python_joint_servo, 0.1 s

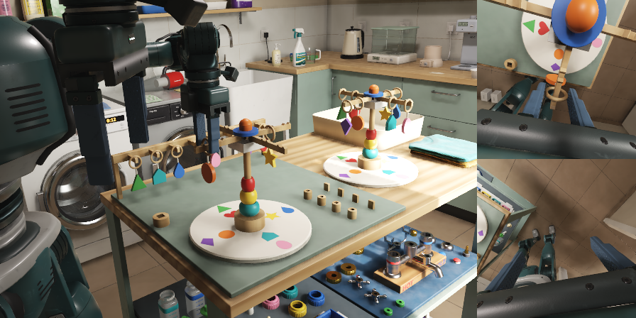R joints 123 66 -92 120 -63 107 -122, 339 -271 1237, 0 0 -100, 0 -100 0, 110. L joints 85 49 -76 125 -87 100 116, 358 169 1098, -1 0 -100, 65 -76 0, 37. Torso joints 495. Base. Camera 489 -680 1372, -8 94 -34, 100 6 -5
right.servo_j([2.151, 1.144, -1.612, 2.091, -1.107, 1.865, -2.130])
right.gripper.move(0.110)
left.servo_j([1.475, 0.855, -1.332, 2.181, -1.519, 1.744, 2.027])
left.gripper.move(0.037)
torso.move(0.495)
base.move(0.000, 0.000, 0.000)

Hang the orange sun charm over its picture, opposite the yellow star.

left.servo_j([1.471, 0.883, -1.329, 2.117, -1.536, 1.746, 1.933])
left.gripper.move(0.031)
